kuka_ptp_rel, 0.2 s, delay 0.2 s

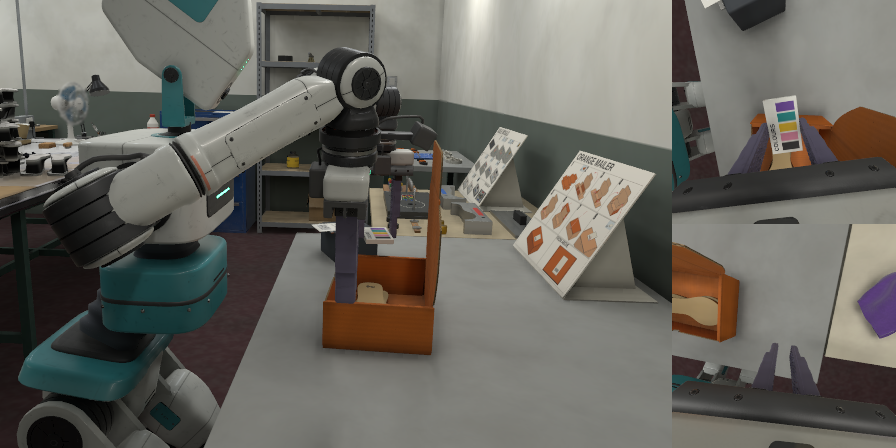R joints 116 72 -86 97 -68 113 -147, 395 -381 171, 0 17 -98, -2 -98 -17, 21. L joints 128 26 -111 96 -57 85 -21, 438 105 129, 0 0 -100, 99 13 0, 54. Torso joints 209. Base. Camera 418 -1121 421, -5 97 -22, 100 6 2

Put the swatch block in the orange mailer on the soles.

R: PTP_REL {A1 -0.07, A2 0.06, A3 -0.04, A4 0.02, A5 -0.04, A6 -0.08, A7 -0.07}
L: PTP_REL {A1 -0.76, A2 -8.14, A3 0.94, A4 -5.63, A5 1.39, A6 -0.62, A7 -0.24}
L: GRIP(42.0)
